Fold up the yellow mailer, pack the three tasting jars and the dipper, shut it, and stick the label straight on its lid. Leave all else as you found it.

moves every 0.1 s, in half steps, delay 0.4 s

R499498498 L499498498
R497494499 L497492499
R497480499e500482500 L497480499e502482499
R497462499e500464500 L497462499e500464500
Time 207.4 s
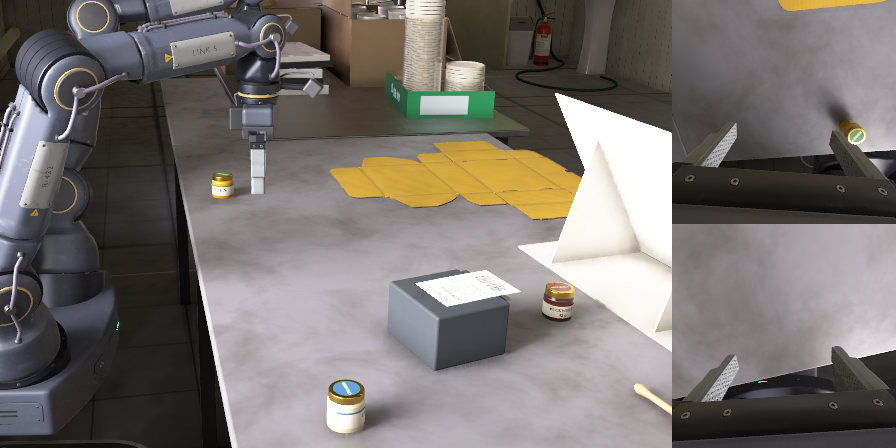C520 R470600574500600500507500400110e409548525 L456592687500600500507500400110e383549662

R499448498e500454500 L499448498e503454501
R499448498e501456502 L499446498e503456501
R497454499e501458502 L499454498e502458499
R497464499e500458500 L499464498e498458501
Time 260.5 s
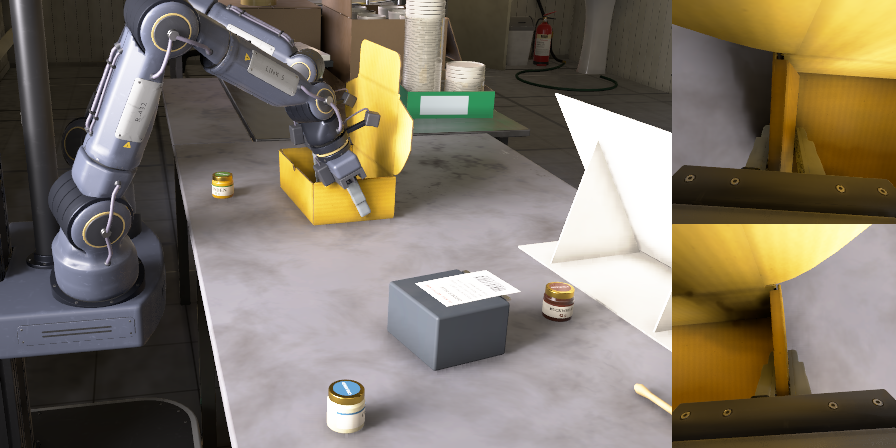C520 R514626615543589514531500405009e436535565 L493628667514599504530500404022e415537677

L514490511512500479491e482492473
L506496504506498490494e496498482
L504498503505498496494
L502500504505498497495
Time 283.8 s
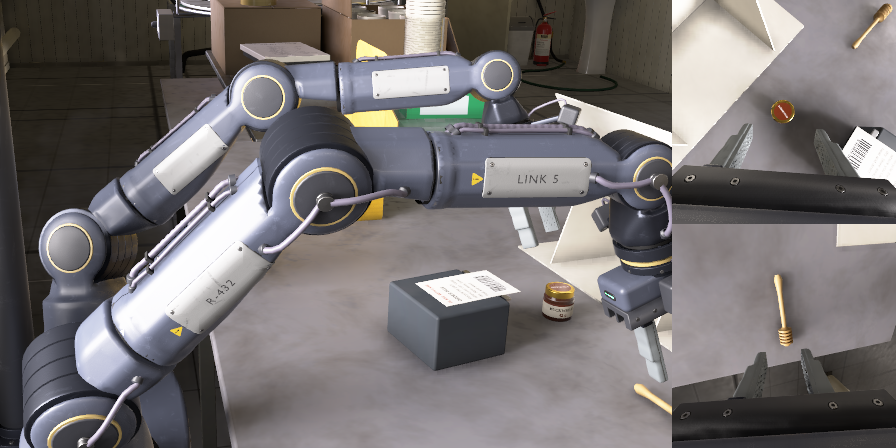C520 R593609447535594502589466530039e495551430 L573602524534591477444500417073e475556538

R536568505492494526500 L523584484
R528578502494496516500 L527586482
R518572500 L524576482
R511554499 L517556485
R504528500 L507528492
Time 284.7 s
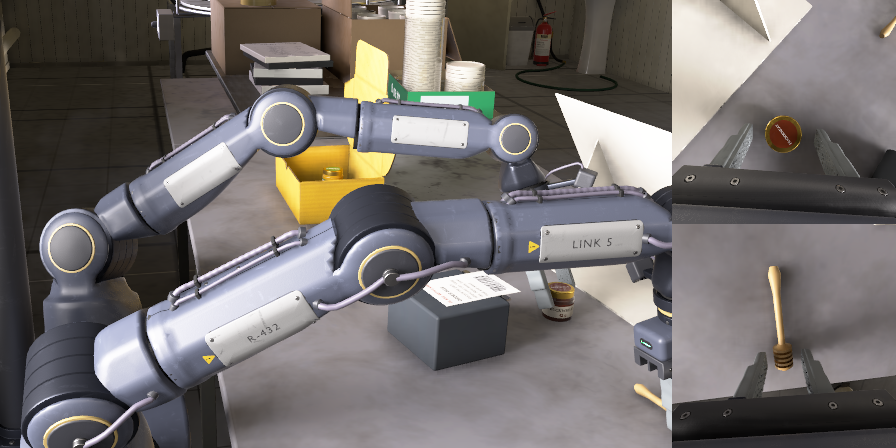C520 R601628448521598499592481534039e511572436 L581624519533591477443500418073e482566536

L498498501500500500460
L498498501500500500460
hold
L496498500500500500469
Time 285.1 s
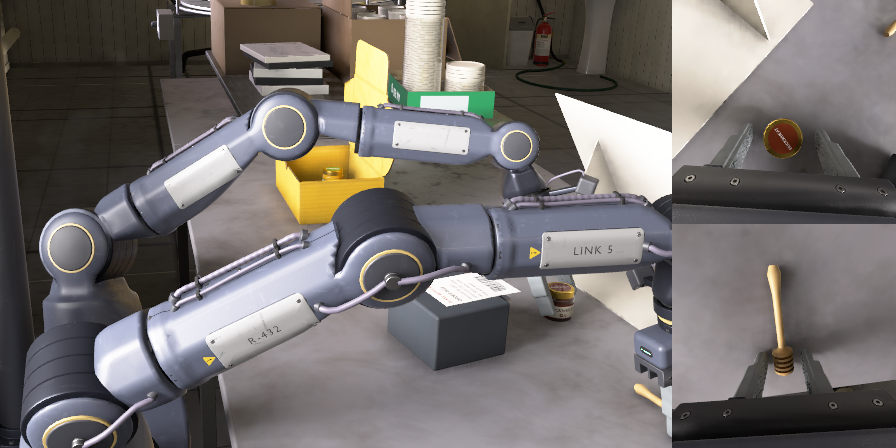C520 R601628448521598499592481534039e511572437 L581625519533591477443500418073e483566536

hold
hold
L498498501
hold
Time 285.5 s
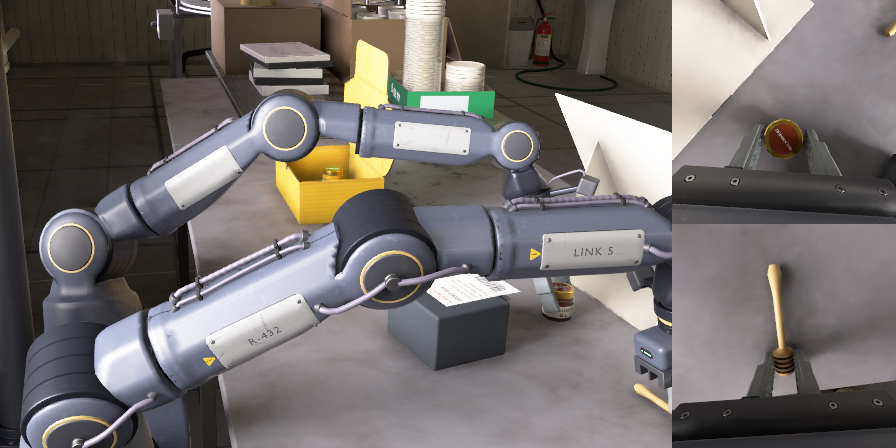C520 R601629448521598499592481534021e511572436 L581625519533591477443500418041e483566536

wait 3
R496498502
hold
hold
R496498500
hold
hold
R485448501500502500500 L480448510499496498500e480472496
R468402502500504500500 L456400519499492498500
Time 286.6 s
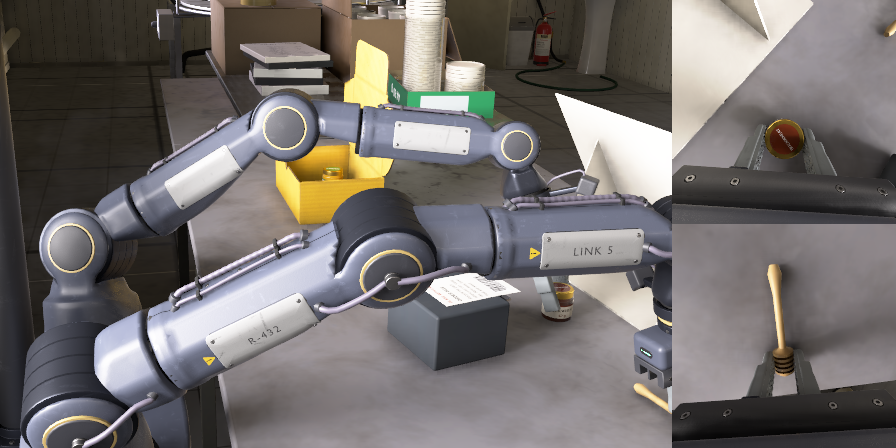C520 R601629448521598499592481534021e511572436 L581625519533591477443500418040e483566536

R433388504499510503500 L422388527499484498500
R405418506499516507500 L396424533501478502500
R389436505499520507500 L382446537501472502500
R380442505499522507500 L374450538500468500500
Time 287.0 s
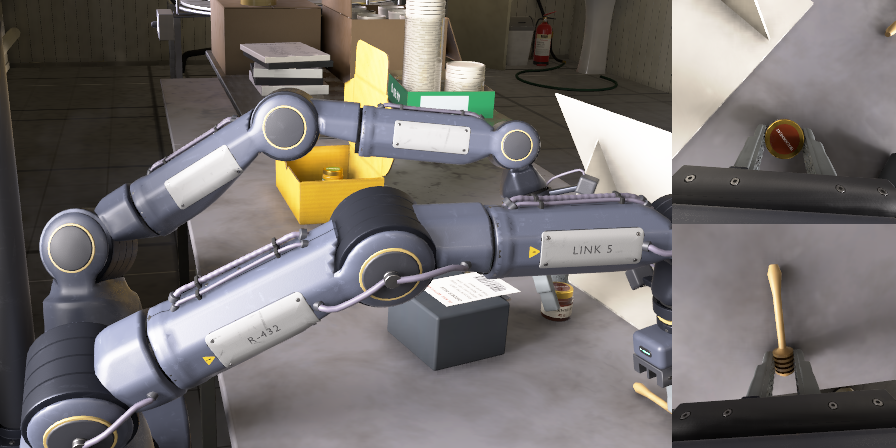C520 R600623448521598499592481533021e508567436 L579619520534591477445500416040e478559535

R378446505500524509500 L371454540500468500500
R376448506500524509500 L369456541501468502500
R374456505500524509500 L368464539501468502500
R369466505500524509500 L366474540501468502500
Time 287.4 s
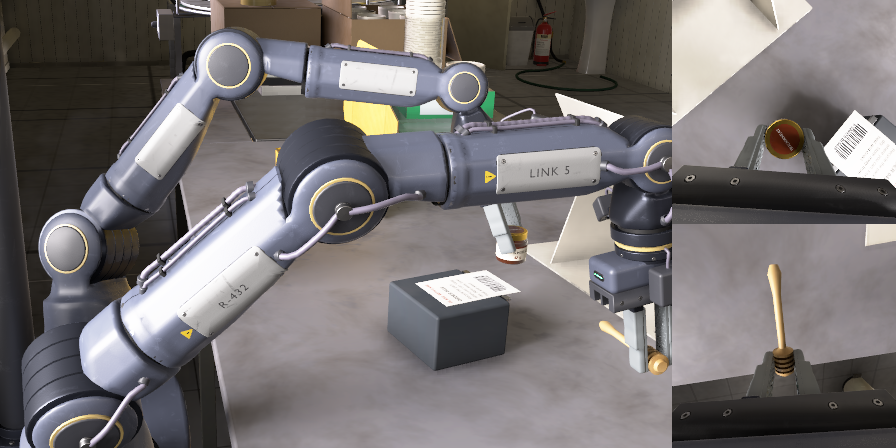C520 R580606448517598496596484522021e491547432 L558603527538591483460500408040e454539539

R368480506500526509500 L364486541501466502500
R368492506500526509500 L363496544501466502500
R365502505500526509500 L361504543501464502500
R366506507501526511500 L363506542501466502500
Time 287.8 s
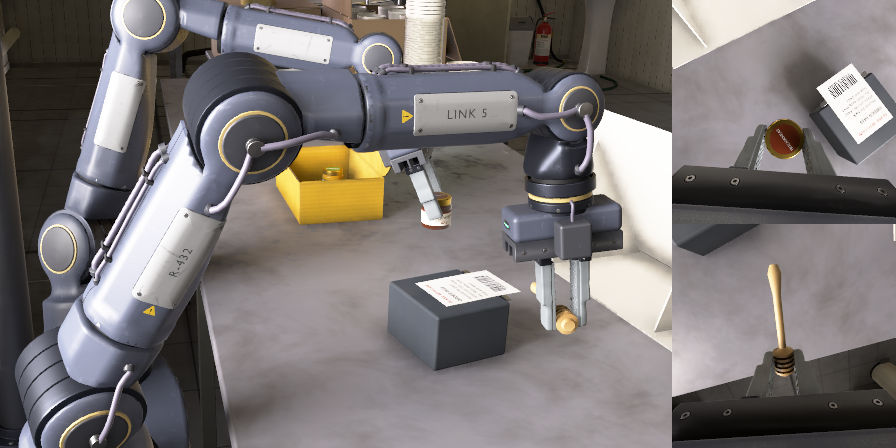C520 R555596449511599494599489505021e472536426 L531595535541591492482500402040e426530546

R366506507499526512500 L363506542501466502500
R370506507498524510500 L367504542501466502500
R413504504499516507500 L412502529501476502500
R463500502 L464498513
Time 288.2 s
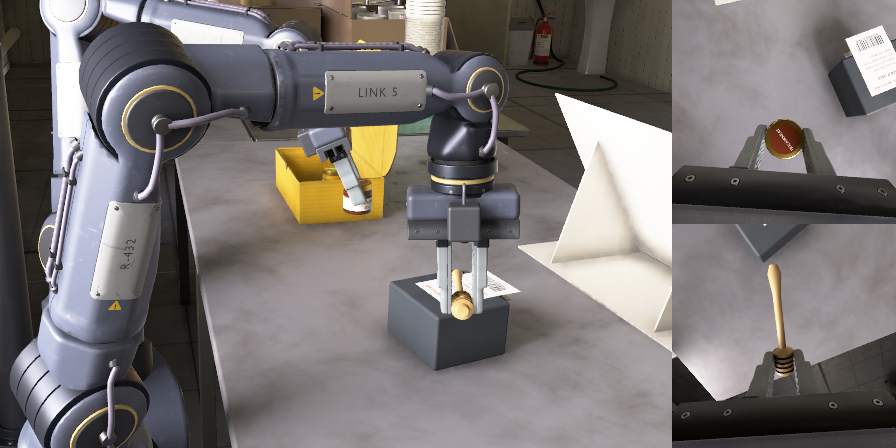C520 R528595450505600492599494487021e455532415 L503595543541591502506500400040e400535564

L496498502503498501500
hold
hold
hold
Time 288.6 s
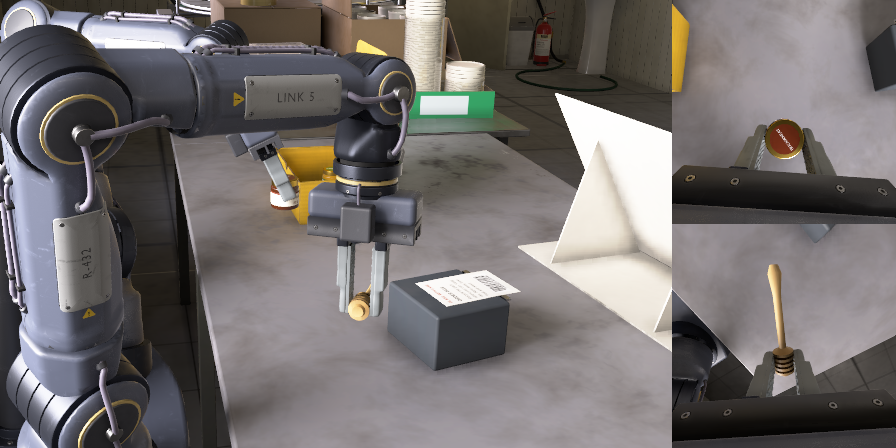C520 R506596451498600491596499473021e446532408 L481597550540591509525499403040e386545576

hold
R499500498
R501500497
hold
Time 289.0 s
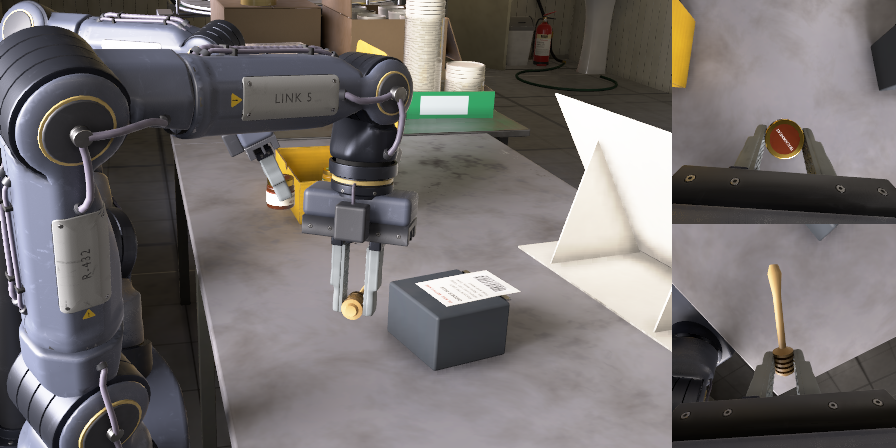C520 R506596451497600492596500473021e446532408 L481597550540591510525500403040e386545576

R500500500
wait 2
B500501500
B500506500
B500514500
B500523500
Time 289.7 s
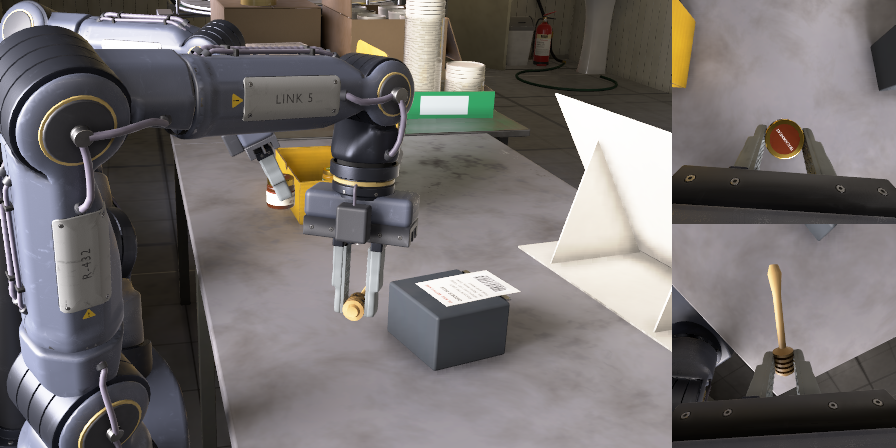C520 R506597451497600492596500473021e446532408 L481597550540591510525500403040e386544576

B500531500
B499537500
B499544501
B499550501
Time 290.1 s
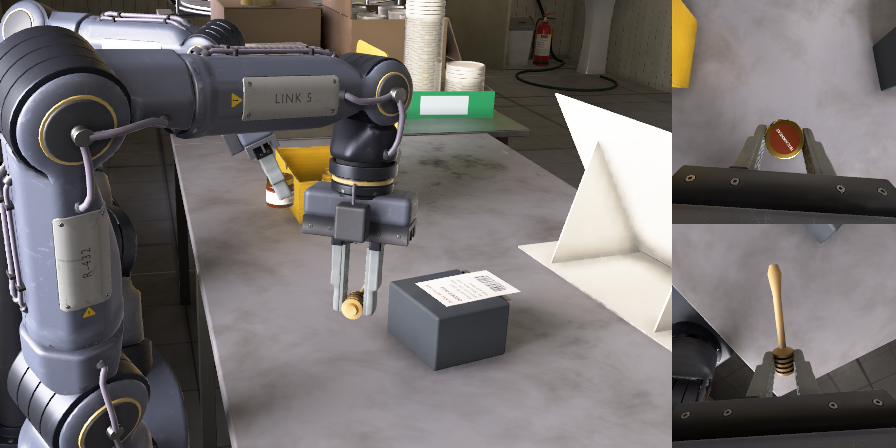C520 R506597454497600492596500473021e445532413 L480596553540591511525501403040e385544581

B500557500
B500562500
L498498501 B500567500
B499570501
